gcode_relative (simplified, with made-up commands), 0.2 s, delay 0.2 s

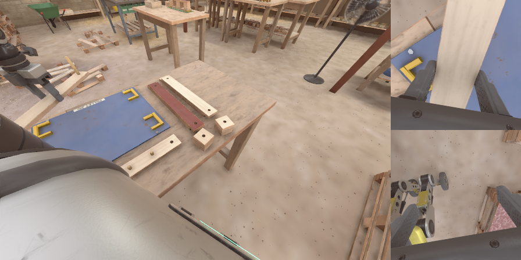R 262 -385 312, 0 0 -100, 0 -100 0, 110. L 200 721 117, 0 0 -100, 42 -91 0, 54. Base. Head 29 52. Camera 106 36 433, 54 30 -78, 48 -88 0

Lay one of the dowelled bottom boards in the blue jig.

T2 G91 G1 X21.7 Y-13.3 Z-18.3 A0.0 B0.0 C-14.3 S44.0
